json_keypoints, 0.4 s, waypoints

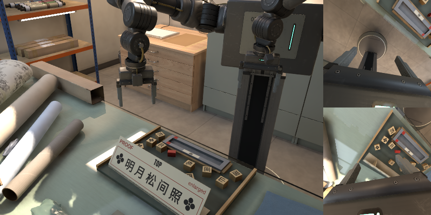R 506 -403 222, 0 0 -100, -49 87 0, 102. L 316 -19 255, 0 0 -100, 0 -100 0, 110. Camera 1316 -33 678, -83 -29 -48, -33 94 0
{"right": {"points": [506.6, -402.6, 342.4, 536.1, -456.0, 222.5, 476.8, -349.8, 222.3]}, "left": {"points": [316.1, -18.9, 374.6, 316.1, -83.9, 254.6, 315.8, 46.1, 254.6]}}

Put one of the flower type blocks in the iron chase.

{"right": {"points": [506.4, -402.7, 282.4, 522.1, -430.8, 162.4, 490.9, -375.0, 162.3]}, "left": {"points": [316.0, -18.5, 374.5, 316.0, -83.5, 254.5, 315.8, 46.5, 254.5]}}
